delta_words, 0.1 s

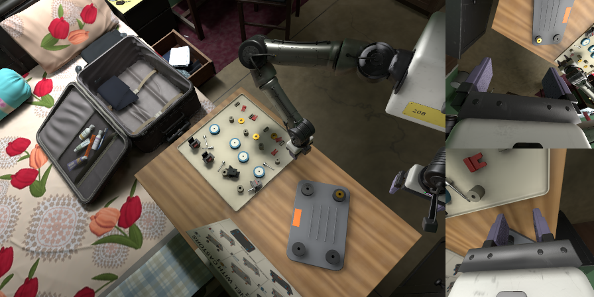R 129 1220 553, 0 100 0, 80 0 60, 46. L 364 833 238, 0 100 0, -88 0 48, 94. Base. Camera 1299, -14 89 43, 99 15 0

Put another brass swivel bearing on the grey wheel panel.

R left 38 down 2 away 47 ccw 1 L right 0 tipaway 0 B500500500
